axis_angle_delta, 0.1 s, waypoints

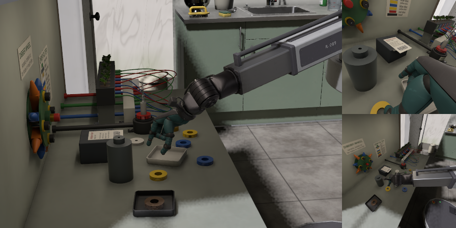R 780 183 887, 38 21 -90, 45 -89 -2, 40, tips 15 7 122, 15 88 122, 6 36 86, -9 31 78, -19 32 70. Camera 906 1580 1486, -12 -94 -33, -99 13 -2

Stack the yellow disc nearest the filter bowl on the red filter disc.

position: -0.1 3.7 -4.2; rotation: 0.70 0.53 0.48 0.4; gripper: 4.1; thumb: 0.0 0.0 0.0; index: 0.0 0.0 0.0; middle: 0.0 0.0 0.0; ring: 0.0 0.0 -0.1; little: 0.1 -0.1 -0.1
